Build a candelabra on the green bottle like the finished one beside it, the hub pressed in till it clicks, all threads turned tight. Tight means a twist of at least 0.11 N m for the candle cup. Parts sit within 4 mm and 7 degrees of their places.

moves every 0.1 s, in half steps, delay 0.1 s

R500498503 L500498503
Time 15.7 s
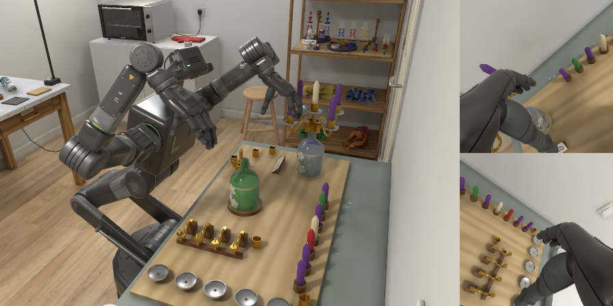C529 R474616473500600500589500455096t515488623i521606624m504606625r487607622l472604602e403626470 L538633549500600500410500544096t515512623i521394624m504394625r487393622l472396602e531609634

R498492504 L498492504
R494480505499500498500e510494496 L495480504499500498500e497490497
R492466507e512484495 L494466505e494478500
R492456507e510470496 L492454507e490464501
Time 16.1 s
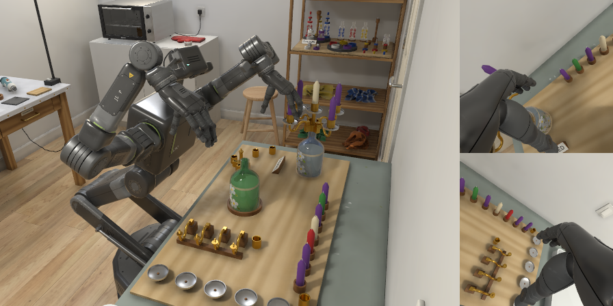C529 R473612473501600500589499455096t515488623i521606624m504606625r487607622l472604602e405625470 L538630549501600500410501544096t515512623i521394624m504394625r487393622l472396602e530606634

R495448507e508460501 L494448505e486456499
R498440504e511452504 L497440503e483450499
R500438503499500498500e510450505 L500440503e482450497
R501442502e507452505 L501442502499500498500e482450500
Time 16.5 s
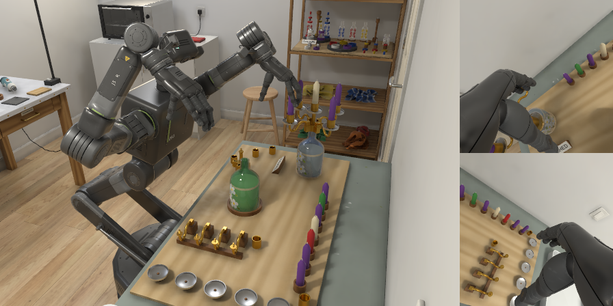C529 R472601474501600500589499455096t515488623i521606624m504606625r487607622l472604602e406615471 L537618549501600500410501544096t515512623i521394624m504394625r487393622l472396602e527597635

R500448503e502454506 L500450503e484452500
R500452503e502456506 L500452503e484454500
R500456503e501460504 L500456503500500500500e486458499
R500458503e500460506 L501458502e487458501
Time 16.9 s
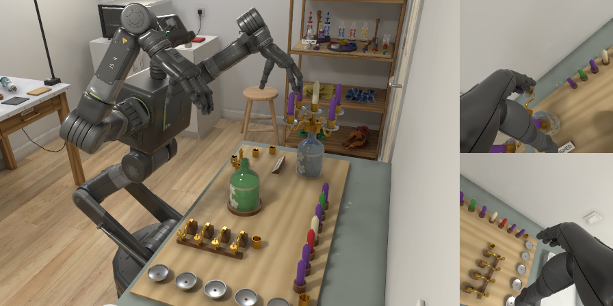C529 R472591474502600499589498455096t515488623i521606624m504606625r487607622l472604602e407606472 L537609549501600500410501545096t515512623i521394624m504394625r487393622l472396602e524587635

R500456503e500458506 L501458502e487458501
R501456502500500500500e502460506 L500456503e487458501
R501458502e504462505 L501460504e489460499
R501460504e504462505 L501460504e489460499
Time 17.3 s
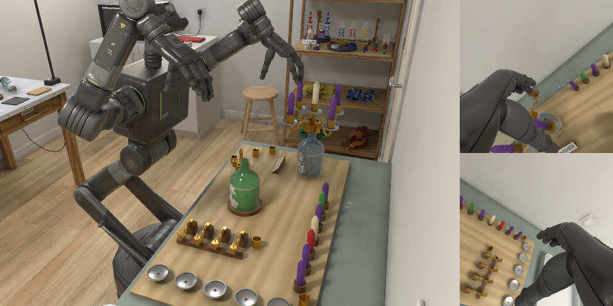C529 R473583473501600500589499455096t515488623i521606624m504606625r487607622l472604602e407598473 L537600549501600500410501544096t515512623i521394624m504394625r487393622l472396602e521579635

R501460504e504464505 L500462503e490462498
R501460502500500500500e505464503 L498460501e490462498
R501458502e507462505 L501460502500500500500e492460497
R501456502501500502500e507460505 L501456502501500502500e490458498
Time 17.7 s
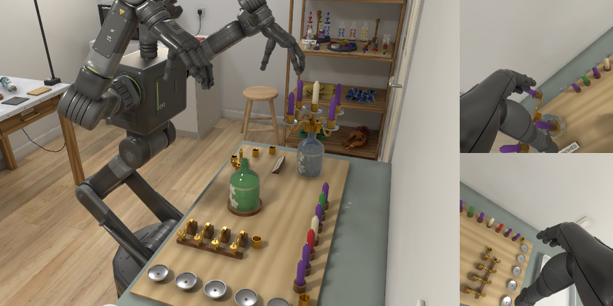C529 R473576473501600500589499455096t515488623i521606624m504606625r487607622l472604602e408593474 L537594549501600500410501544096t515512623i521394624m504394625r487393622l472396602e520573635

R503458503e504460505 L503460503e492458497
R503470503e497466503 L503470503e496464501
R501482502e497482500 L503484503
R501492502e497492500
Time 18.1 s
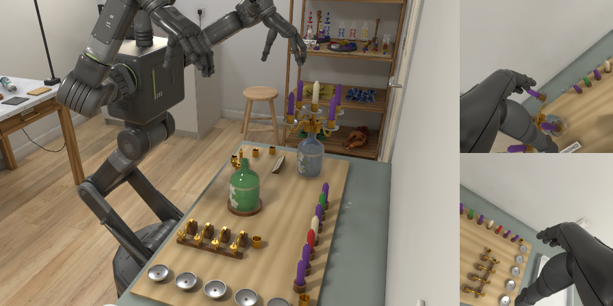C529 R473570473500600500589500455096t515488623i521606624m504606625r487607622l472604602e408584474 L538587549500600500410500544096t515512623i521394624m504394625r487393622l472396602e518564635

hold
hold
hold
hold
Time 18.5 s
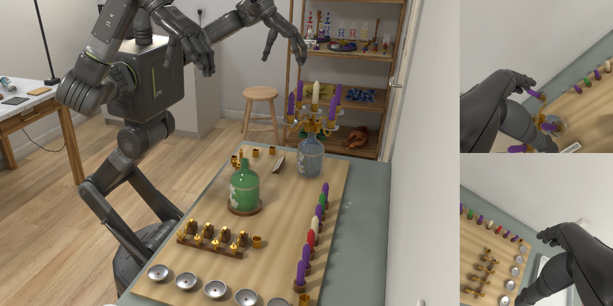C529 R474570473500600500589500455096t515488623i521606624m504606625r487607622l472604602e408584474 L538587549500600500410500544096t515512623i521394624m504394625r487393622l472396602e518564635

hold
hold
Li501500500m501500500r500516501l500505502
Li502500500r500544493l502529507
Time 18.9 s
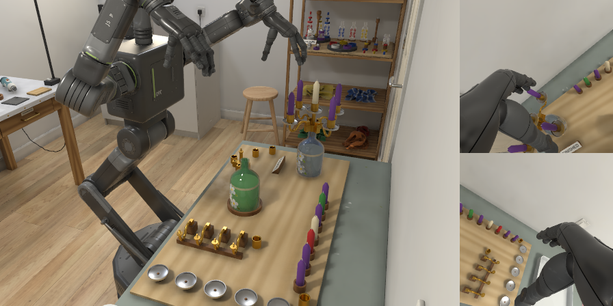C529 R474570473500600500589500455096t515488623i521606624m504606625r487607622l472604602e408584474 L538587549500600500410500544096t515512623i521394624m504394625r488397622l472397603e518564635

Li502500500m502500500r502562465l506558491
Lr503547448l507558463
Lr502519458l505532455
Lr501503481
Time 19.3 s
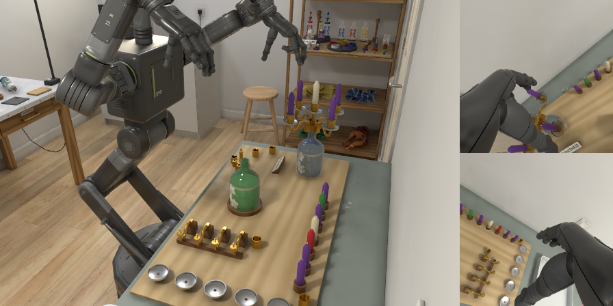C529 R474569473500600500589500455096t515488623i521606624m504606625r487607622l472604602e408584474 L538587549500600500410500544096t515512623i523394624m506394625r490460574l479462573e518564635

Lr500500497l500499487
Lr500500498
Lr500500496l500500497 B500495501
Lr500499497 B501485504
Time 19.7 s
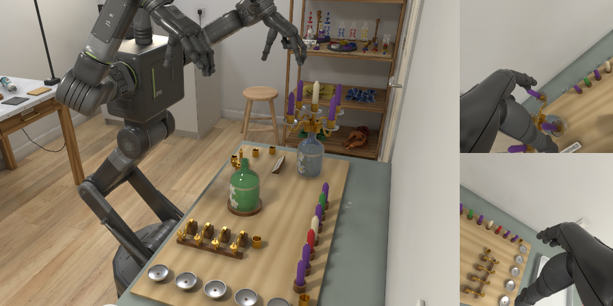C529 R474569473500600500589500455096t515488623i521606624m504606625r487607622l472604602e408584474 L538587549500600500410500544096t515512623i523394624m506394625r490460569l479461560e518564635

Lr500500498 B502473508
Lr500500499 B503462512
B504454514
L495498491 B505450514
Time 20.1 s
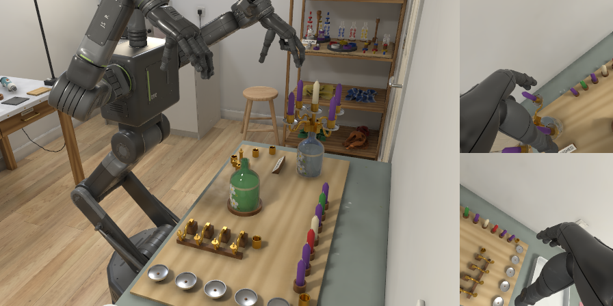C529 R473569463500600500591500458096t515488623i521606624m504606625r487607622l472604602e407584464 L535587541500600500409500542096t515512623i523394624m506394625r490460567l478461560e513564627

B505449515
B504450515
B504455513
B503462511
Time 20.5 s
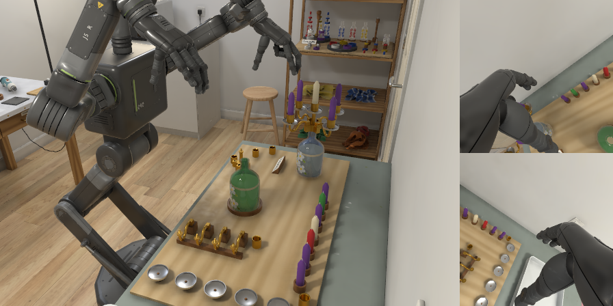C529 R471570441500600501593500462096t515488623i521606624m504606625r487607622l472604602e406584438 L529587522500600501407500537096t515512623i523394624m506394625r490460566l478461560e503564607

B502473508
L499498508498500501500 B501484505
hold
L501498510
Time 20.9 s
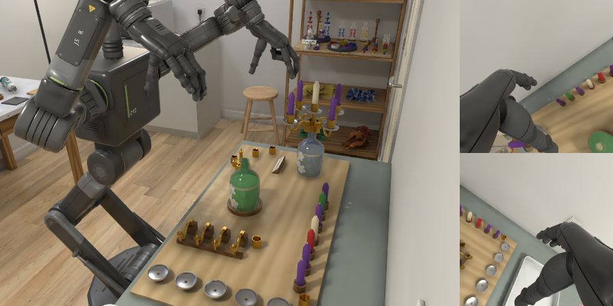C529 R470570435500600501593500464096t515488623i521606624m504606625r487607622l472604602e406584431 L527587516500600500407500536096t515512623i523394624m506394625r490460566l478461560e500565602

hold
hold
hold
hold
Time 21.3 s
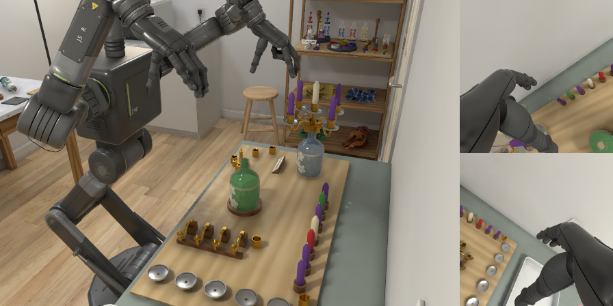C529 R471569436500600500593500464096t515488623i521606624m504606625r487607622l472604602e405584431 L528587517500600500407500536096t515512623i523394624m506394625r490460566l478461560e500564601

hold
hold
hold
hold
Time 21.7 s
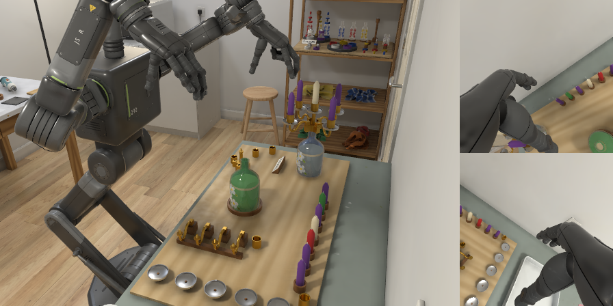C529 R471569436500600500593500464096t515488623i521606624m504606625r487607622l472604602e406584431 L528587517500600500407500536096t515512623i523394624m506394625r490460566l478461560e500564601

hold
hold
L496500498497500503500
L492502497492500507500
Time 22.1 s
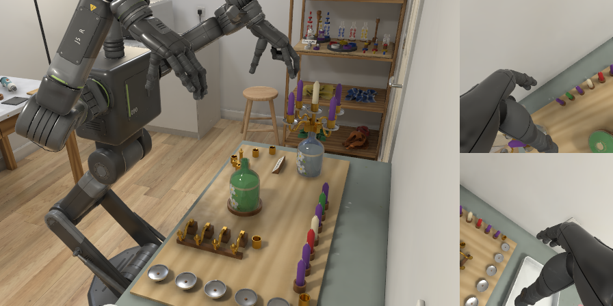C529 R470569435500600500593500464096t515488623i521606624m504606625r487607622l472604602e405584431 L527587516499600500407499536096t515512623i523394624m506394625r490460566l478461560e500565601

L485506492486502512500e505506506
L477508483482502519500e505508509
L469510477474502525500e509512511
L461508470468500533500e512518514
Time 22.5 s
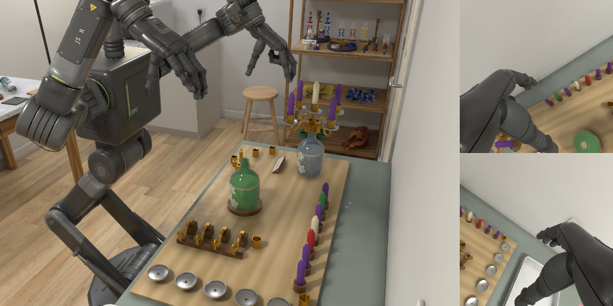C529 R471569436500600500593500464096t515488623i521606624m504606625r487607622l472604602e405584431 L524589513490599490407494537096t515512623i523394624m506394625r490460566l478461560e501566602

L451504468462498541500e514522517
L444498466458496550500e514524522
L439486466455494558500e515528524
L434474467453492568500e516534528
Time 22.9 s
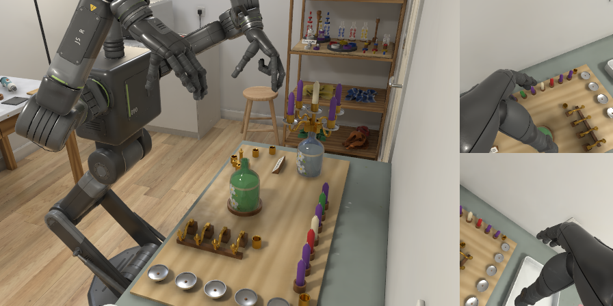C529 R471569435500600500593500464096t515488623i521606624m504606625r487607622l472604602e405584431 L512589504459582461412474540096t515512623i523394624m506394625r490460566l478461560e504571607

L433458471449490579500e518538530
L438440480449486587500e517540535
L448424492449484597500e516540539
L463408503453482607500e514544541
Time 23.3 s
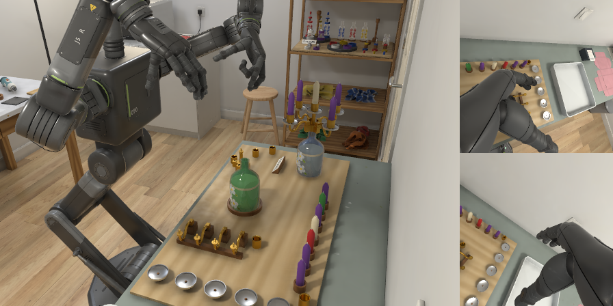C529 R471569435500600500593500464096t515488623i521606624m504606625r487607622l472604602e405584431 L498576498430530435432443547096t515512623i523394624m506394625r490460566l478461560e507578614

L483398514456482617500e513546539
L508392527459482626500e511550543
L535396541462482633500e508550546
L562406552466484638500e506552550
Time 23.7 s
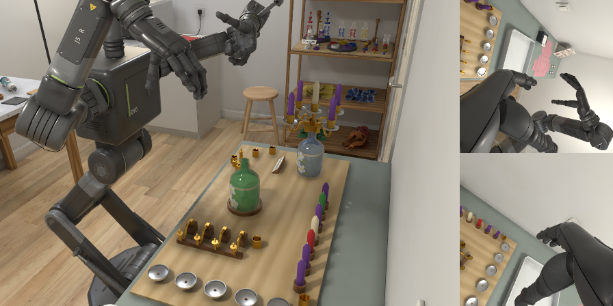C529 R471569435501600500593500464096t515488623i521606624m504606625r487607622l472604602e405584431 L499553501447454429485423561096t515512623i523394624m506394625r490460566l478461560e509587623

L585422564469486644500e502552548
L601444571470488643500e499552548
L608464576472490641500e495542549
L605492575474492634500
